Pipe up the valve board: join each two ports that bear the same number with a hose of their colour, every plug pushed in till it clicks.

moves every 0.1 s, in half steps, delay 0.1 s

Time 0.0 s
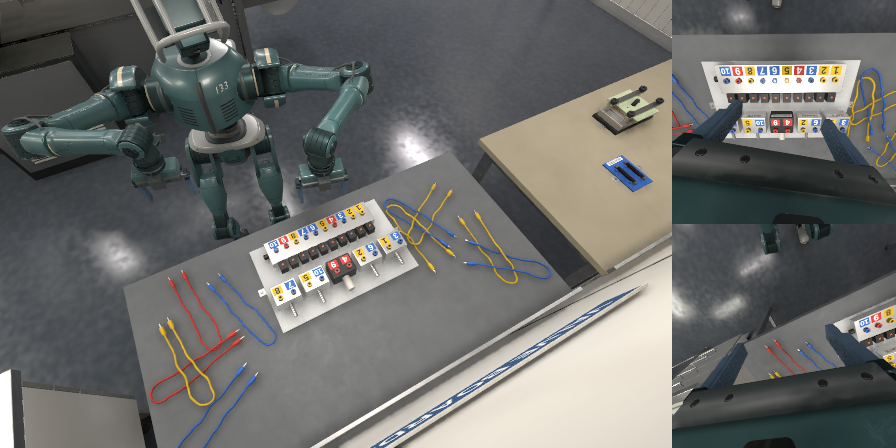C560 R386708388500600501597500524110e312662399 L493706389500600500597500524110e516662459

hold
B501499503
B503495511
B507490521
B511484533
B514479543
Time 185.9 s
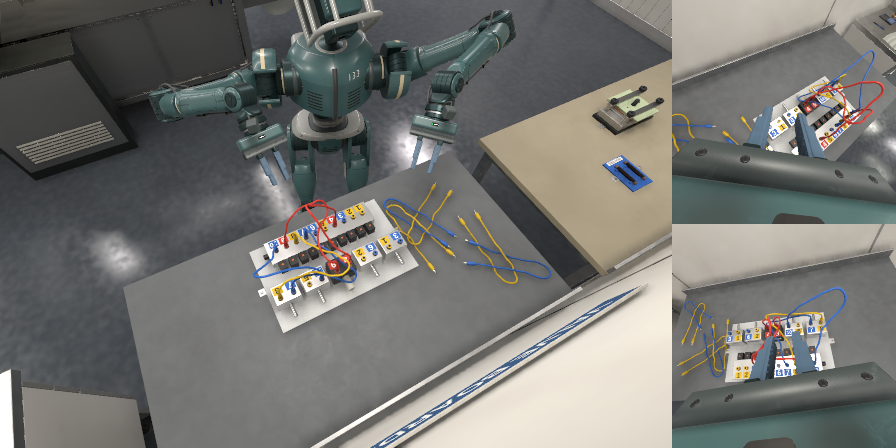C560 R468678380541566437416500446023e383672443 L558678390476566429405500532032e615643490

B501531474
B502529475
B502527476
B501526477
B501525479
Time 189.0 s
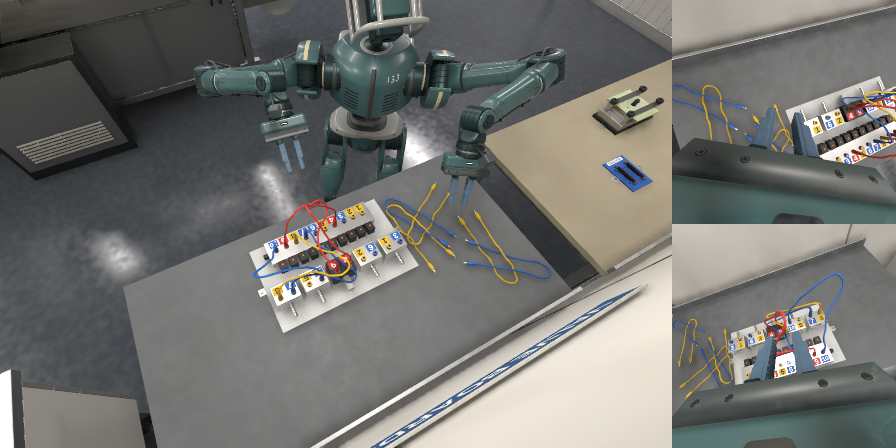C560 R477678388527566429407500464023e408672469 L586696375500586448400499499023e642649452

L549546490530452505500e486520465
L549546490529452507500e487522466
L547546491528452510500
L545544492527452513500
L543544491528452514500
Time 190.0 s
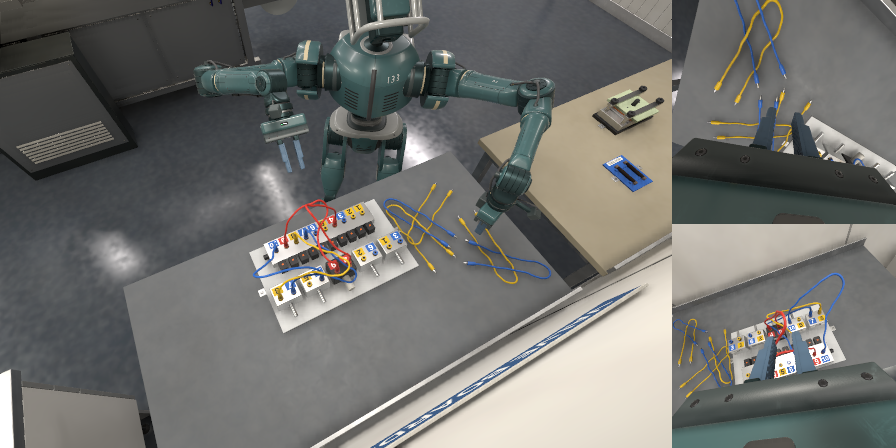C560 R477678388527566429407500464023e408672469 L610719370499600501437500422023e637662439

L535560488514452526500
L531572486513454529500
L525586487511456528500
L517598489509462525500
L508604494506470520500e505552497
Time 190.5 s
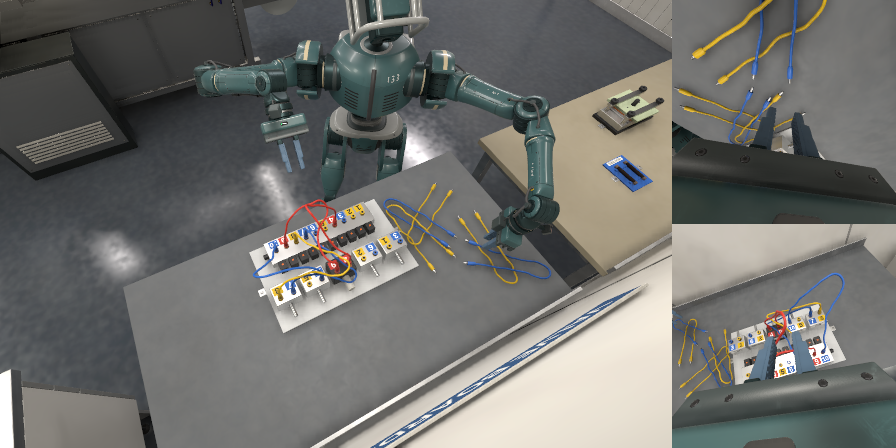C560 R477678388527566429407500464023e408672469 L617735367474596507471500404023e639673436

L501588497501480515500e504542495
L499566498500486509500
L499538498500494504500
L499518498499498503500
hold
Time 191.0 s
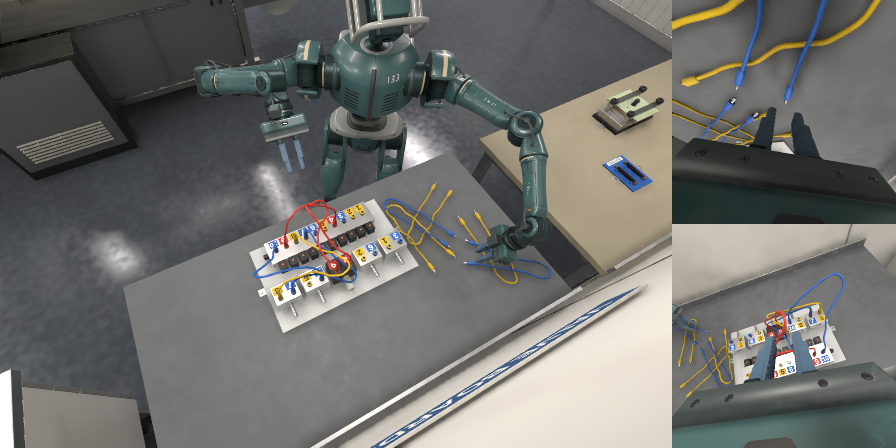C560 R477678388527566429407500464023e408672469 L618755366462592505489501401023e640683435

L499502503
hold
L500500500
L502502499
L499514498501500497500
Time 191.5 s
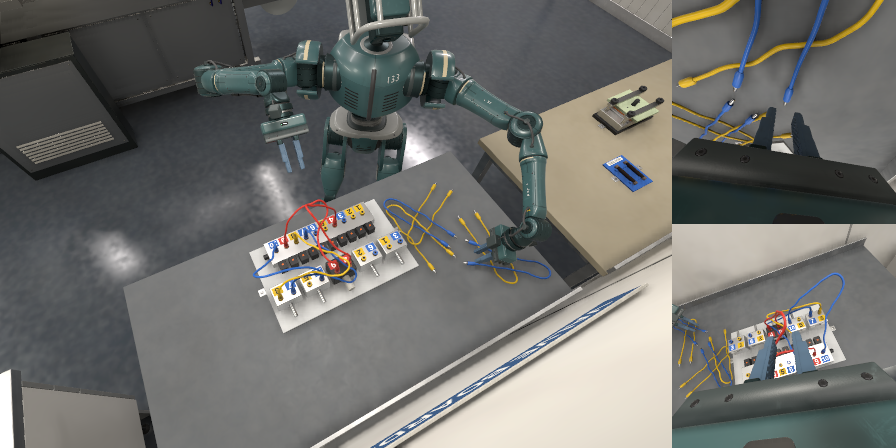C560 R477678388527566430407500464023e408672469 L618756366461592504489500401023e640684435

L499528498500500496500
L496536497500500496500
L496538497500500496500
L499538498
L502534499499500498500
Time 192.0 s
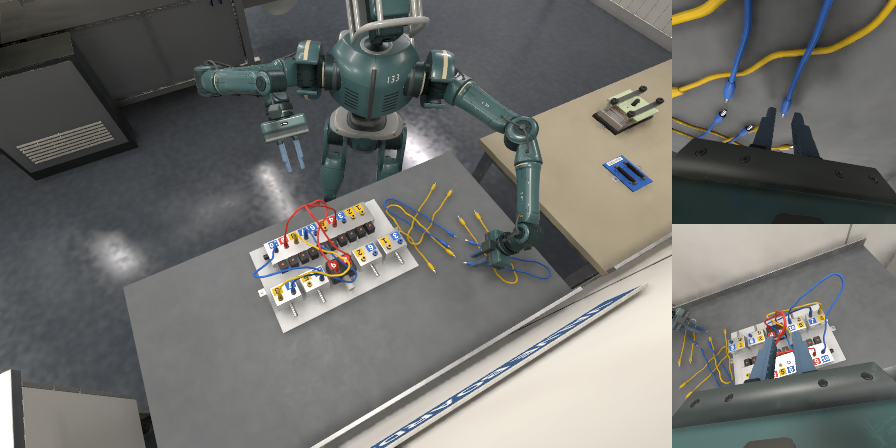C560 R476678388527566430407500464023e408672469 L618764365465594504489500401023e638687433

L500526500
L498516501
hold
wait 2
R500500500500500500509 L499502498500500500477
hold
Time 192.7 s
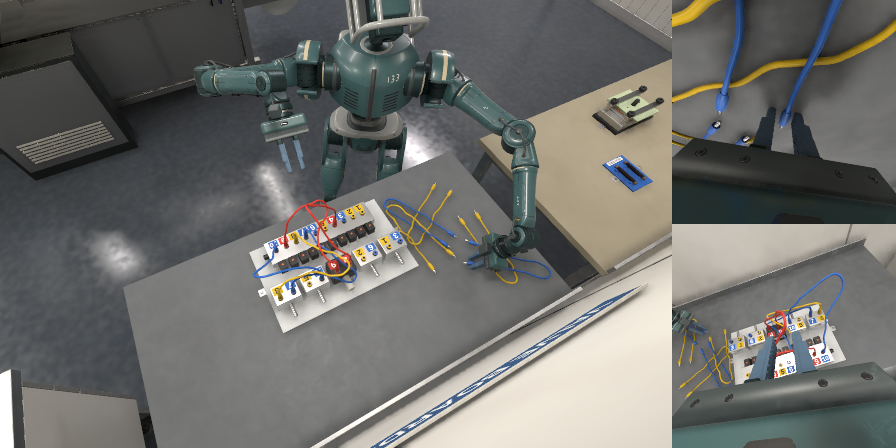C560 R477678389527566429407500464023e408672469 L618768365465594504489500401023e637689433

hold
L499502498
hold
hold
L500494500
L500480500
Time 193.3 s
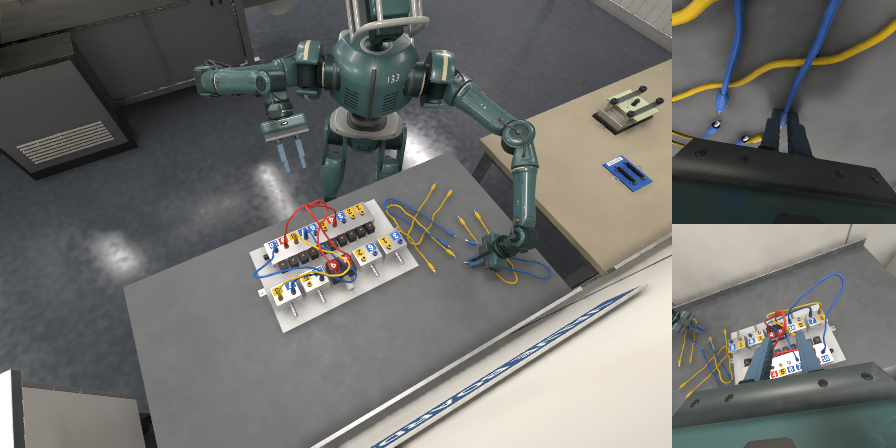C560 R476678389527566429407500464032e407672469 L618768365465594504489500401011e637689433

L506460499500502496500
R500500500 L513442500500506491500
L526432502497512486500
L539432502496516480500
L550434500495520473500
